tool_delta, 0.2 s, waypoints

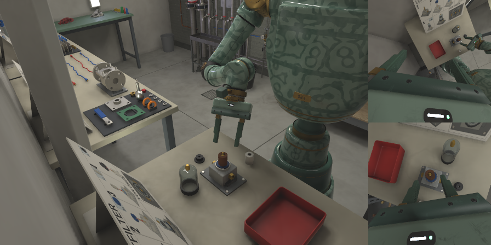R 87 482 597, -24 81 -53, -92 -1 40, 53. L 256 30 321, -37 93 -9, 3 10 99, 110. Base. Camera 612, -5 56 83, 100 8 0

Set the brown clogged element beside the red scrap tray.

R499500503 L500500500 B500500500
